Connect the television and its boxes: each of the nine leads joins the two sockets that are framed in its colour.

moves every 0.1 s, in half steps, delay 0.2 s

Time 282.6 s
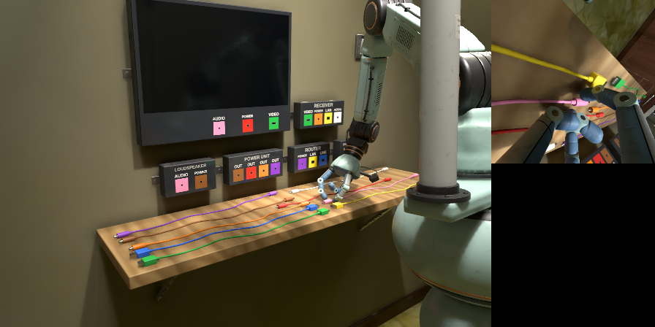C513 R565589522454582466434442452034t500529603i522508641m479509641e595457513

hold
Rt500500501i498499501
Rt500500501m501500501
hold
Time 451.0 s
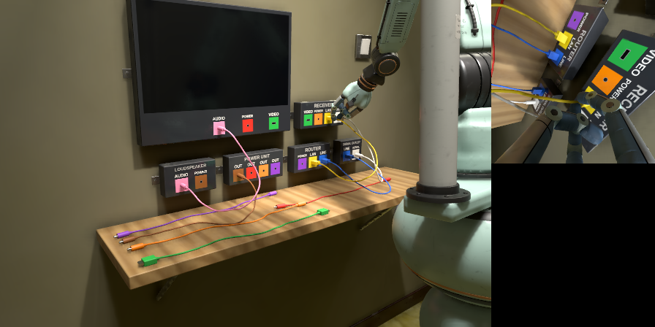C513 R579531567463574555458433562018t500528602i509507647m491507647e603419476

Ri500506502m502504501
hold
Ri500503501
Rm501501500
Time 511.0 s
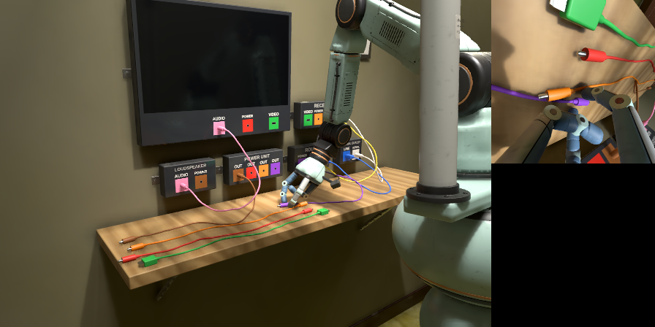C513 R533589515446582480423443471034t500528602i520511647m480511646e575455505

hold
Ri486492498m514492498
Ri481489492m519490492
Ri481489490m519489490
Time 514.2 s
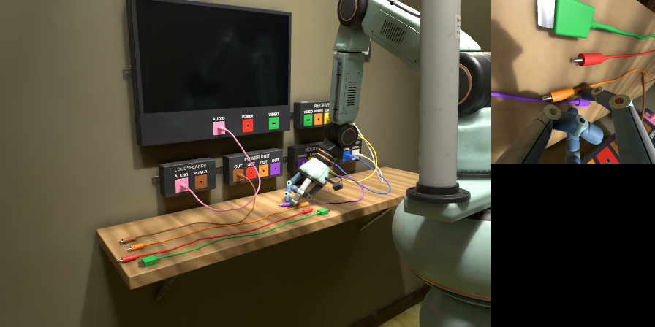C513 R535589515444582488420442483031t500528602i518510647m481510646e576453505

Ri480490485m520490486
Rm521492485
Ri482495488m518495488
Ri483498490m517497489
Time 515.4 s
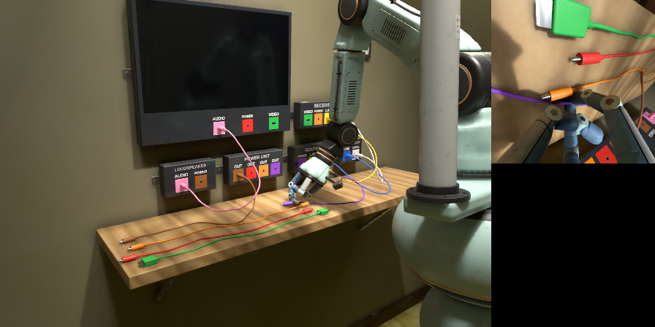C513 R535587515444582488420442483014t500528602i508499641m492500641e577451504

R501470506500536500500
R501482510500536500500
R501486512500538500500
R501488512500538500500
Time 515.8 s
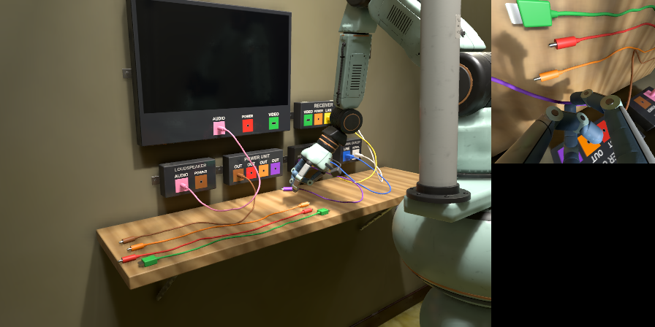C513 R536577516442582501418442501014t500528602i508499641m492500641e579442497

R499488512500536500500
R499488514500538500500
R499488514500538500500
R501486512502536500500
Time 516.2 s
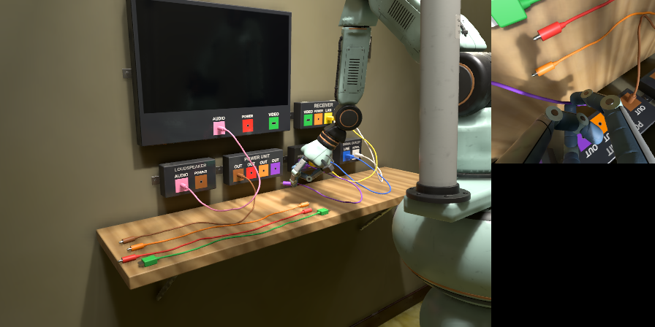C513 R536574519445582517422442524014t500528602i508499641m492500641e577438493

R501488508502536500500
R502490504500538500500
R502490504500538500500
R501492506502538500500
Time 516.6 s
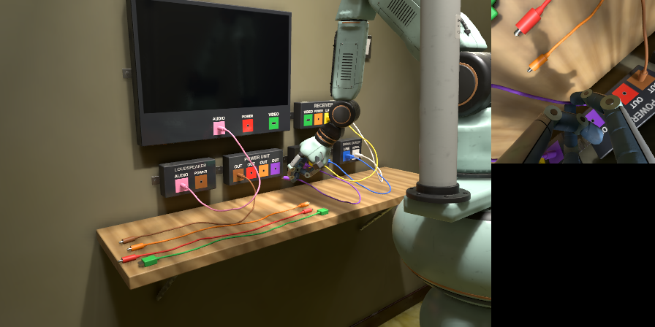C513 R536572522452582532432442544014t500528602i508499641m492500641e575436488

R490496521502536500500
R479496536500534500500
R472496541500524500500
R472498539500512500500
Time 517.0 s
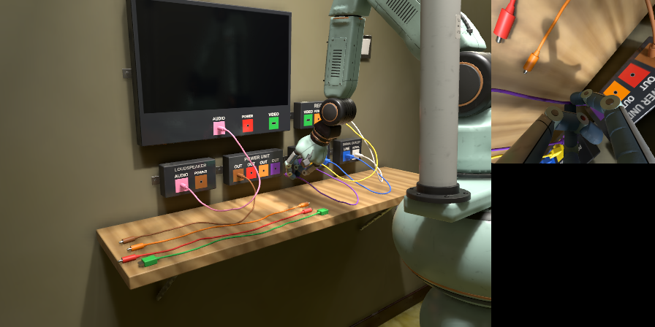C513 R536570525462581545447441562014t500528602i508499641m492500641e570434483

R484500524
hold
hold
R500500500
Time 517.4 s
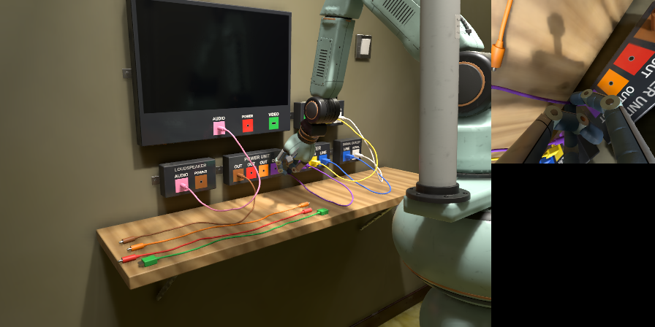C513 R531569533468581548455442567014t500528602i508499641m492500641e568436483

hold
hold
hold
R498502502
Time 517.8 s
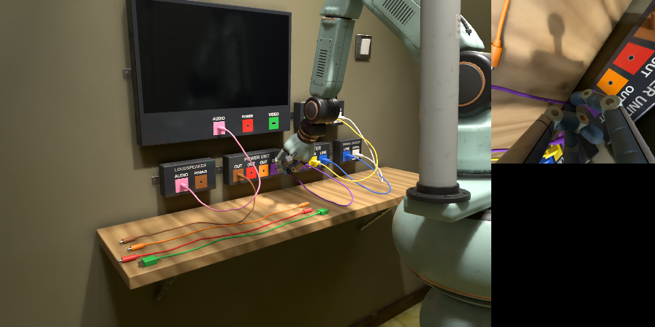C513 R531569533467581548454442567014t500528602i508499641m492500641e568436483

R497504506
R495504507
R495504507
R497504506
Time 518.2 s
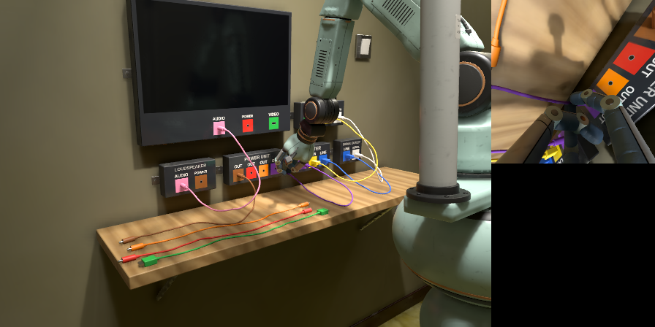C513 R531570533467581548454442567014t500528602i508499641m492500641e567436484

R497502506
R497500506
R495500507
R495500507
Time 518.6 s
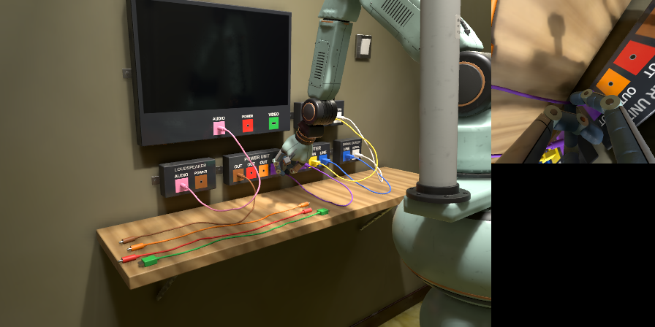C513 R530570535467581548454442567014t500528602i508499641m492500641e567437485

R502500500
R502500498
hold
hold
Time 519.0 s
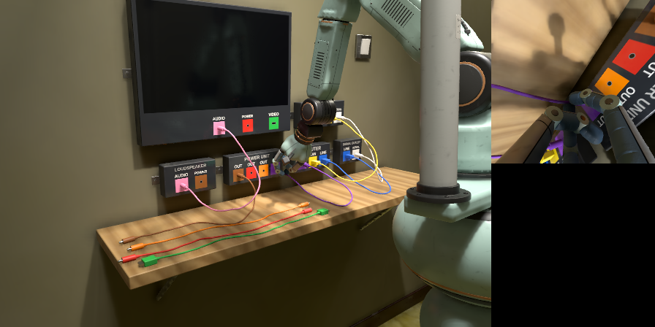C513 R529570535467581548454442567014t500528602i508498640m491498641e567437485

hold
hold
R498496502
R498494504
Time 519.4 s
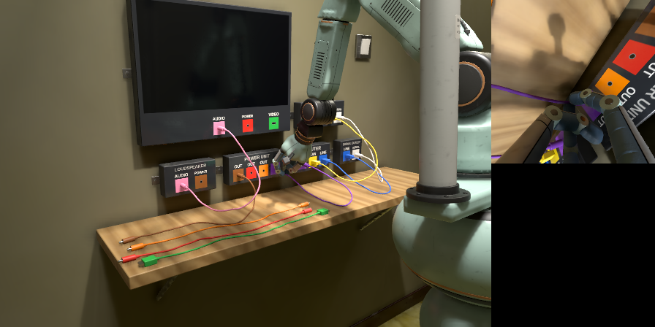C513 R529571535467581548454442567014t500528602i508498640m491498641e567437485

R498492502
R498492502
R498494502
R498496502
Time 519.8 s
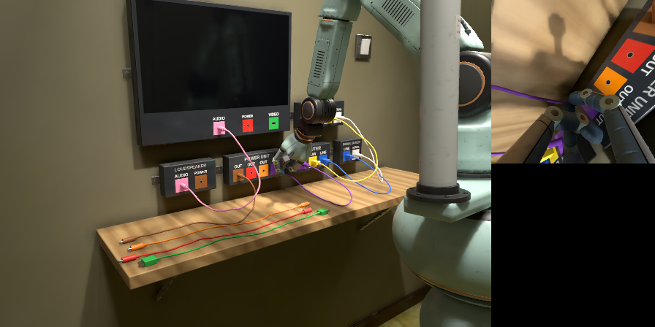C513 R529569536467581548454442567014t500528602i508498640m491498641e567437484

R498498498
R496500498
R500502502
R505502506
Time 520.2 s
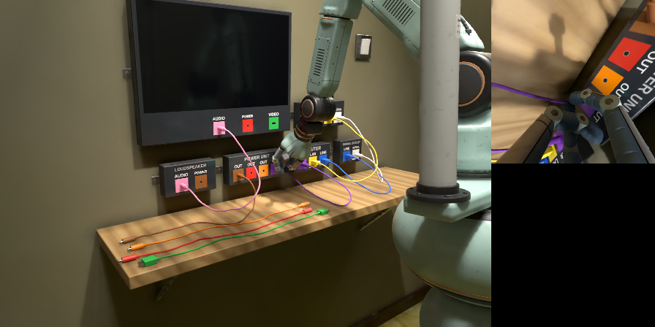C513 R529568536467581548454442567014t500528602i508498640m491498641e567436484

R503502506
R496502502
R494500503
R496500504
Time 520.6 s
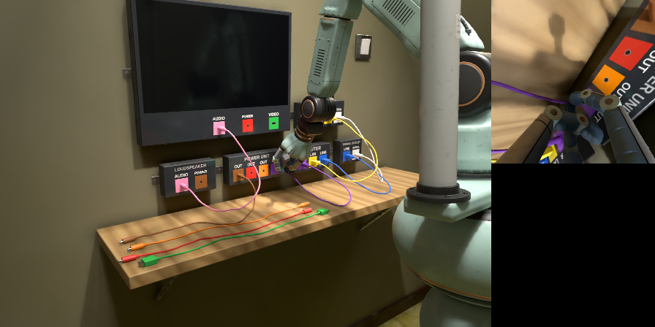C513 R529569536467581548454442567014t500528602i507498640m491498641e568436484

hold
hold
hold
R493500511504500504500
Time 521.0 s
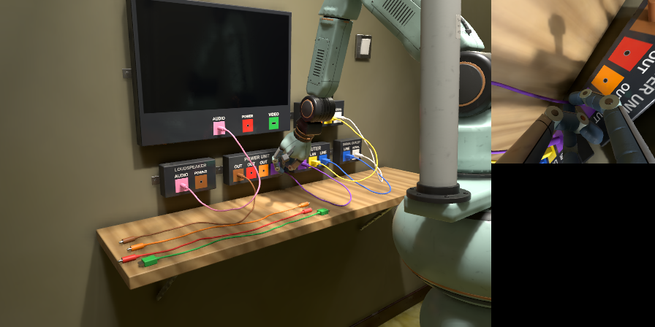C513 R529569536467581548454442567014t500528602i507498640m491498641e567436484

R488500517509500505500
R486500521509500507500
R484500524509500507500
R483500528511500507500
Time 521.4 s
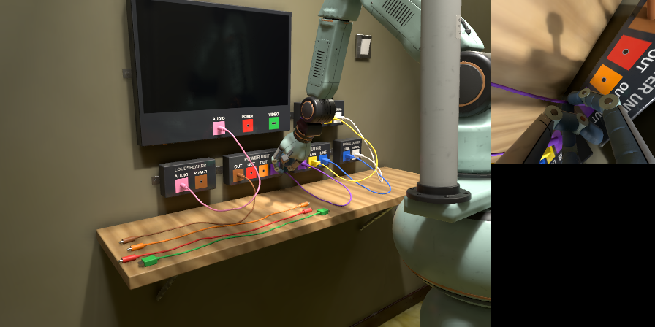C513 R528569537466579550455439566015t500528602i507495639m492495640e567437485

R481500530511500507500
R479502532511502507500
R477502534511502507500
R477502534
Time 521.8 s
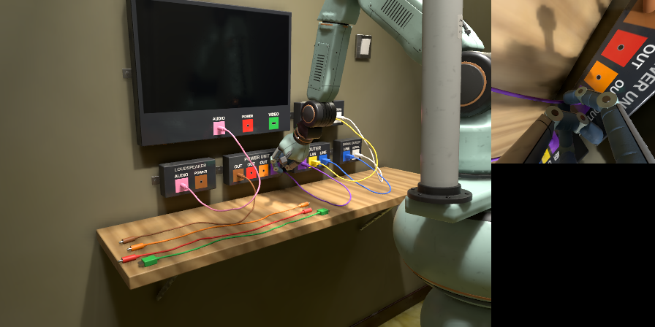C513 R527568540463575555458433562022t500528602i507488635m492488636e566439486

R481504530
R491506515
R500508500
R509508487
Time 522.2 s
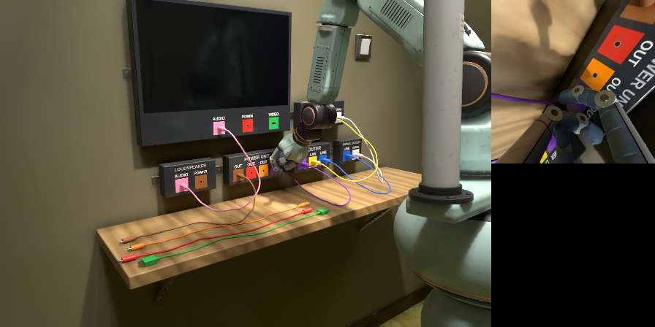C513 R526568541461572558460431560027t500528602i507484632m492484633e565440487

R514506481
R511504487i483505493
Ri482499490m518498489
Ri482497488m518496487
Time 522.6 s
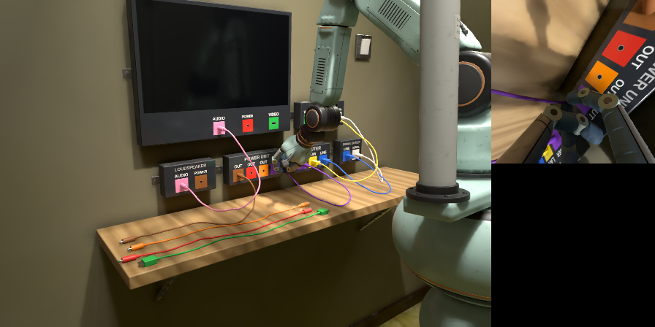C513 R528568538461571559461430559015t500528602i507496639m492496640e565440486

R502500498
Ri505503502m496503501
Ri510506499m489506499
Ri510506499
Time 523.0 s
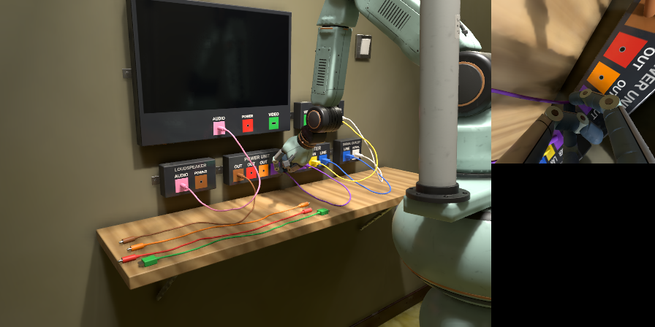C513 R528569537461571559461429559014t500528602i508498640m492498641e565440486

Ri511506499m489507500
R500500500i510508505m491508505
Ri504507506m497507505
Ri500505505m500505505
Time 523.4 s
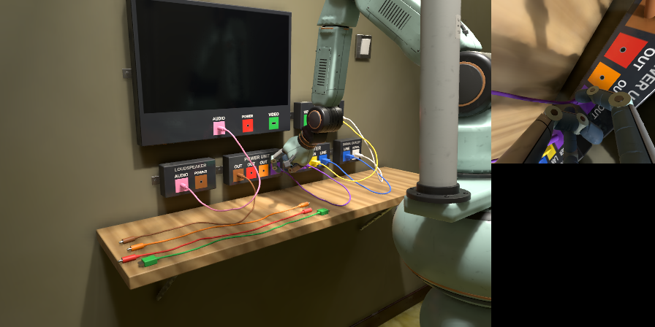C513 R529569537461571559461429559027t500528602i517503639m482504640e565440486

Ri498503503m503502502
Ri498501502
hold
Rm501500501
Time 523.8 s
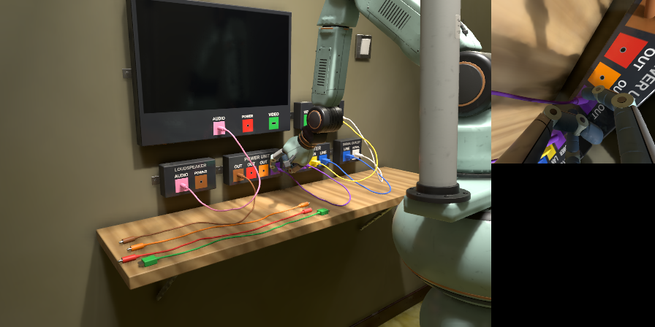C513 R529569537461571559461429559035t500528602i521511645m479511646e565440486

hold
hold
R512486481500502500500
R524470461500508500500
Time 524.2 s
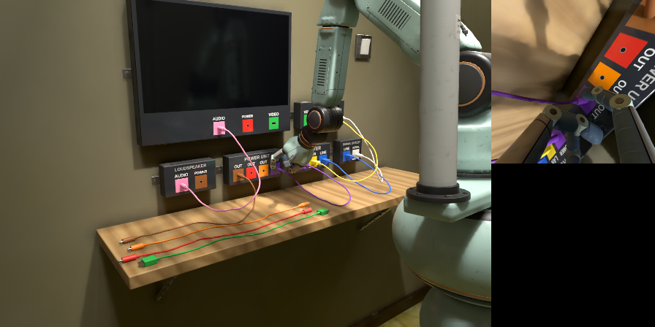C513 R529569537461571559461429559033t500528602i520511647m480511647e565440486

R528454457500520498500
R524450461498530498500
R517454468496536498500
R510466479496538498500
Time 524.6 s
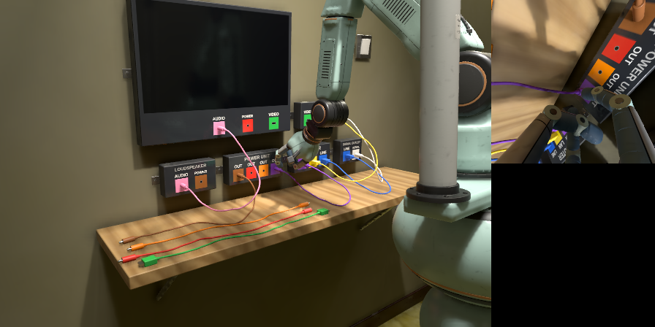C513 R533563531465571561465429561033t500528602i520511647m480511647e567434480

R506480481494538499500
R506488479494538499500
R509498473494538499500
R513508467494538499500
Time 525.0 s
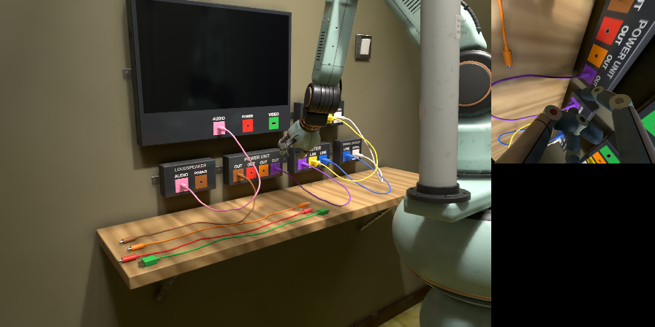C513 R536555525483573566483432571033t500528602i520511647m480511647e567427469

R516520460494538499500
R518530456494538499500
R516536456494536499500
R516538458494536501500
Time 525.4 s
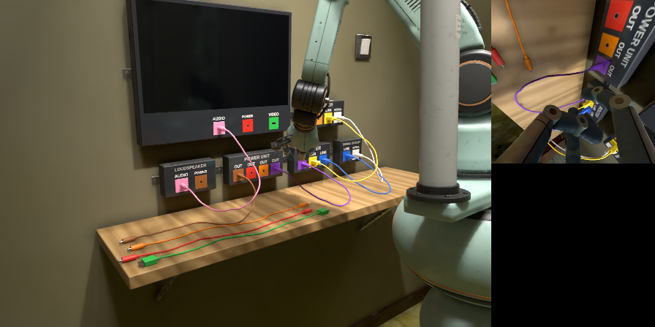C513 R540557518503576564504436576033t500528602i520511647m480511647e563427464

R512540463494538503500
R507538469494538503500
R498534482494538501500
R488530497494538501500
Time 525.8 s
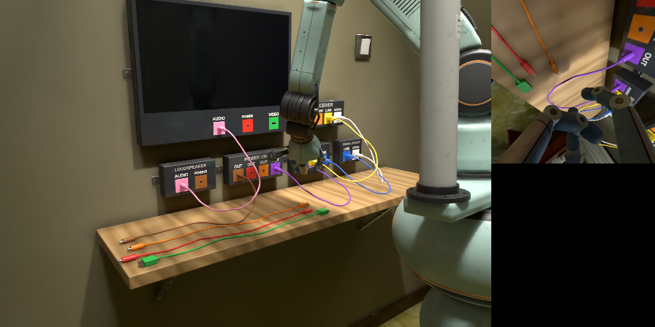C513 R543565508519579558525439575033t500528602i520511647m480511647e554433463

R479534512496538502500
R474540523498534502500
R480548520498524502500
R489546511500512500500
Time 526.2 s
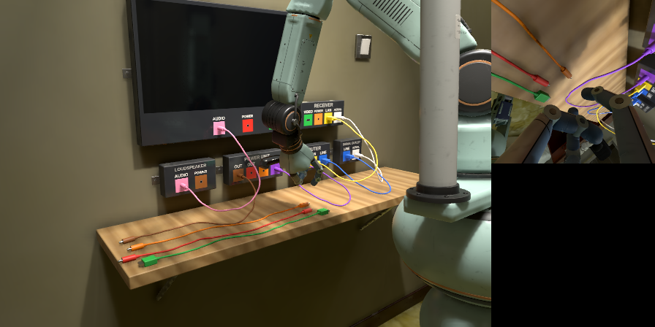C513 R541572507534581548547442567033t500528602i520511647m480511647e548440466

R496530504
hold
R500500500
hold
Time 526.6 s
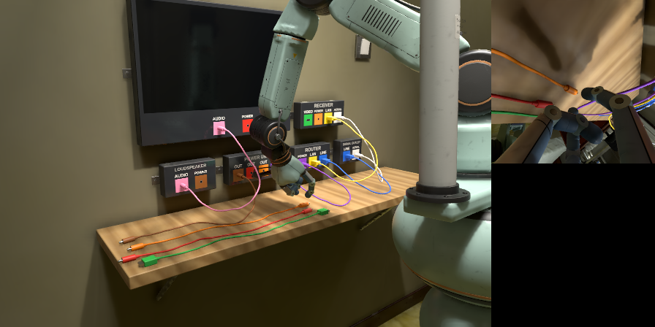C513 R538581510539582543554442561033t500528602i520511647m480511647e542449471

hold
R500504500500502500500
R498510498500506500500
R498512498500506500500
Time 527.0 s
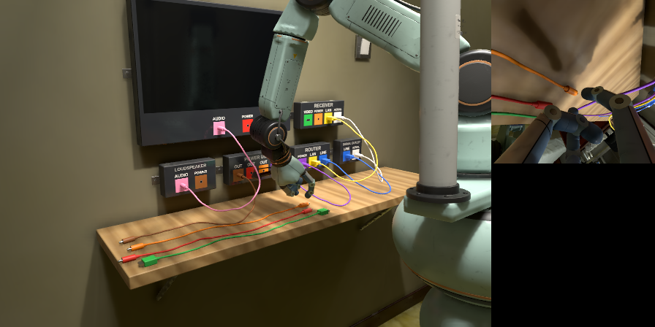C513 R538581510539582543554442561033t500528602i520511647m480511647e542449471

R496510500500504500500
R496510500500504500500
R498510500500506500500
R498512498
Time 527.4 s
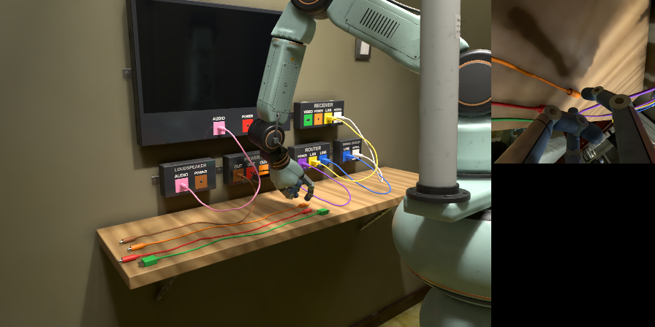C513 R538584510540582541557442559033t500528602i520511647m480511647e541452471

R498512500500502502500
R498510500
R500510500
R500510500
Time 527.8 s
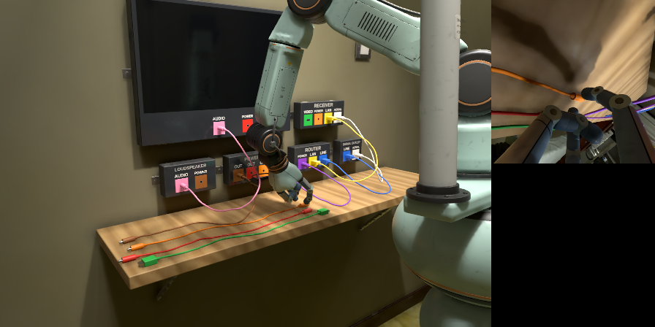C513 R537586510541582540559442557033t500528602i520511647m480511647e539454472

R500510500
R500510500
R500510500
R500512500
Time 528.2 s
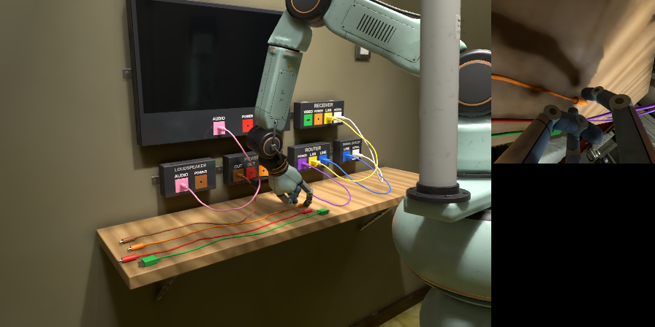C513 R537588510541582540559443557033t500528602i520511647m480511647e538456473

R500500500
Rm499498500
hold
hold
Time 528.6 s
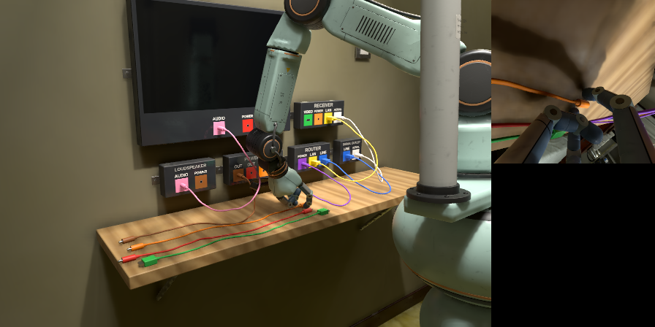C513 R537589509541582540559442557034t500528602i520512647m481512647e538457473

hold
hold
R500498500
hold
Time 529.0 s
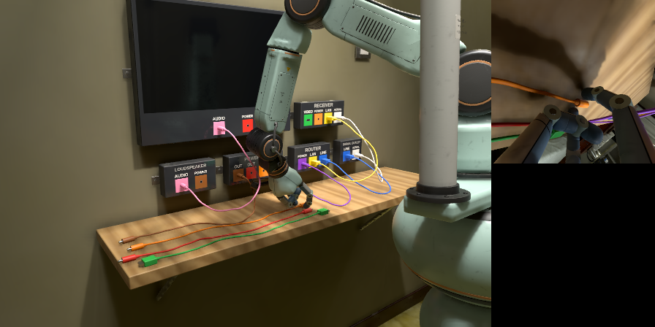C513 R537589510541582540559443557033t500528602i520511647m480511647e538457473

R500498500
Rm500501500
hold
hold
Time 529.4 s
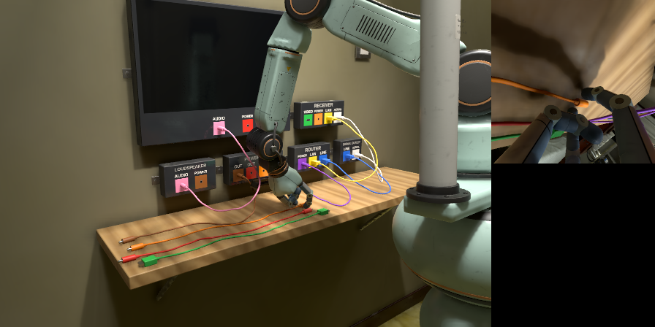C513 R537589510541582540559443557033t500528602i520511647m480511647e538456473

Ri492495500m508496500
Ri481489492m519489492
Ri481489491m519489491
Ri480489487m519489488
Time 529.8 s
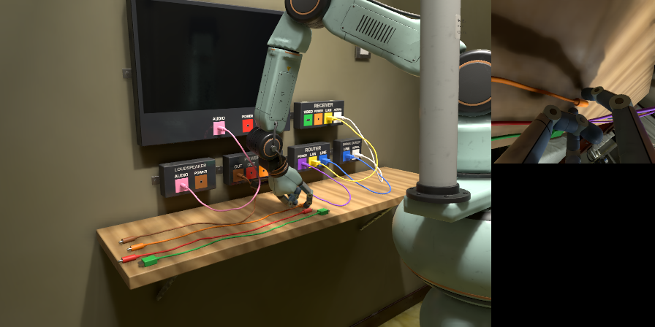C513 R537589510541582540559443557032t500528602i519511647m481511647e538456473

Ri479490485m521491486
Ri479493485m521492485
Rm521494486
Ri482497489m518497489
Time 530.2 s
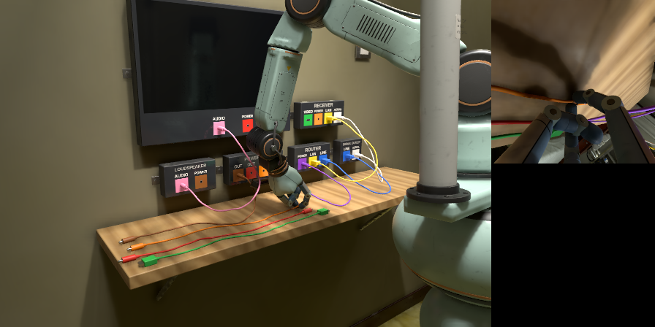C513 R537589510541582540559442557017t500528602i510502643m490502643e538456473

Ri482498490
Ri483498490
hold
hold
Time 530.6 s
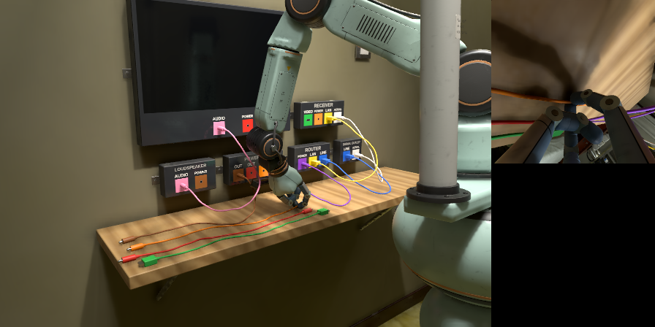C513 R537589510541582540559443557014t500528602i508499641m492500642e538456473

hold
hold
R488484483
R477460466500498498500
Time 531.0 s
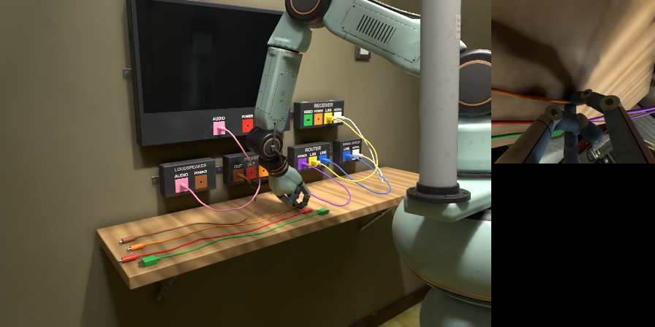C513 R537589510541582540559443557014t500528602i508499641m492500642e538456473

R478430464502494498500
R489410475502492498500
R510400495504492496500
R530402515504492496500
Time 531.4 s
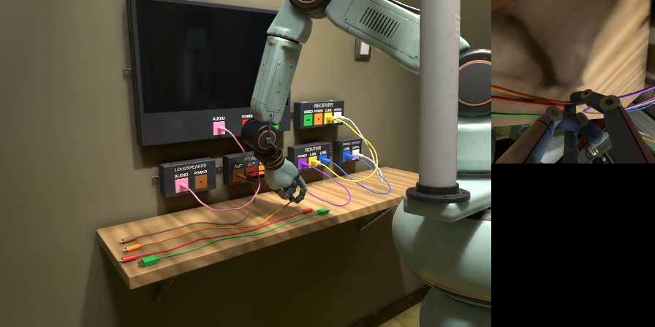C513 R534580504541581542557442558014t500528602i508499641m492500642e540449467

R545408528504492496500
R556416537505494493500
R563424544505496493500
R569430547505498493500
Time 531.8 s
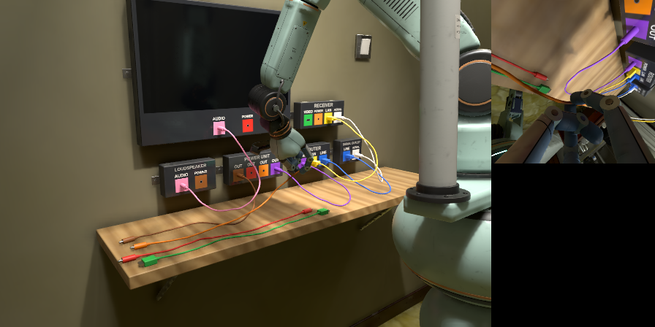C513 R539559506540579546552439560014t500528602i508499641m492500642e553433462

R571438549507498493500
R573444551508498495500
R578448555506498495500
R578452555505498493500
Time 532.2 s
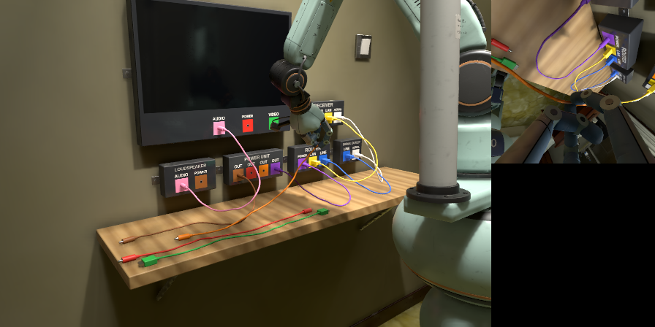C513 R554543516541576551548435559014t500528602i508499641m492500642e568423461

R578456557507496493500
R580458558508492495500
R582460558506488495500
R584464560506484495500
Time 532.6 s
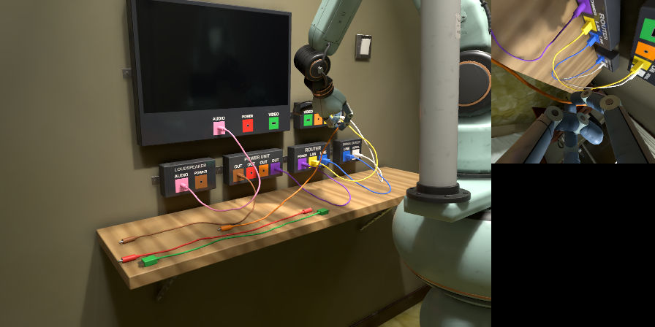C513 R572532528543572555544431557014t500528602i508499641m492500642e582417460

R580468560506476495500
R570472555506470497500
R552480541506466499500
R535488529504462500500
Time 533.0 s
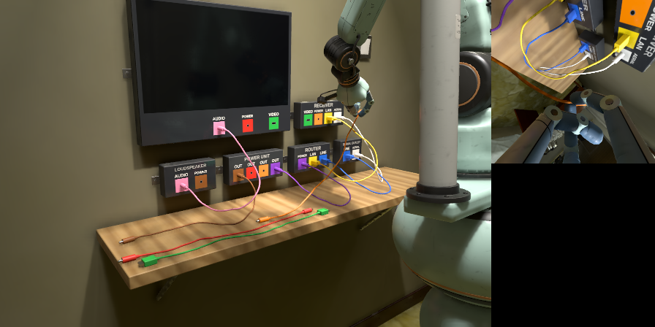C513 R590524542537569563534427559014t500528602i508499641m492500642e593413457

R520496518502462500500
R509498511500464500500
R503500508500466500500
R498502504500468500500
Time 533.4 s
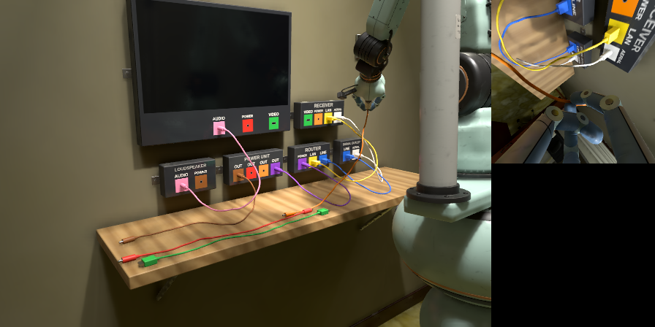C513 R598521549519567572517425564014t500528602i508499641m492500642e600411453

R494504503500470498500
R492502501498472498500
R490504499498474500500
R488504499498474500500
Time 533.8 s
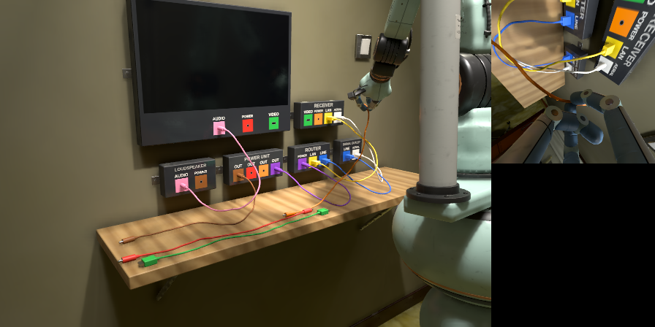C513 R598521550502567574501426567014t500528602i508499641m492500642e602410452

R482506498496470500500
R476510496494468499500
R467514493492466499500
R459516492492464497500
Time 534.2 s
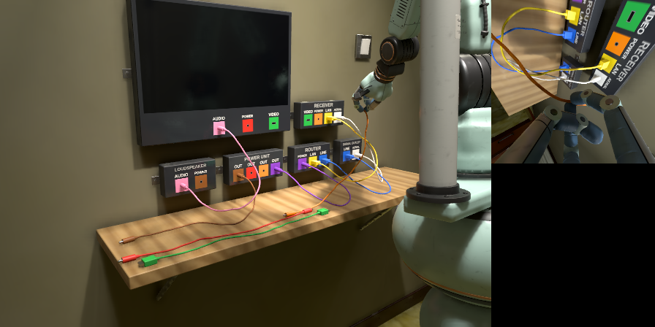C513 R594522550487569572487427567014t500528602i508499641m492500642e604411453

R451522491487464495500
R443528498483466494500
R438528522485474491500
R434526547487482491500
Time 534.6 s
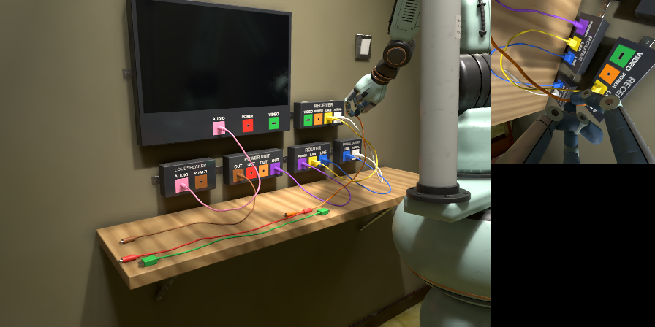C513 R585526548471574561468433567014t500528602i508499641m492500642e604412457

R445516554491490495500
R462506546
R482500524
hold
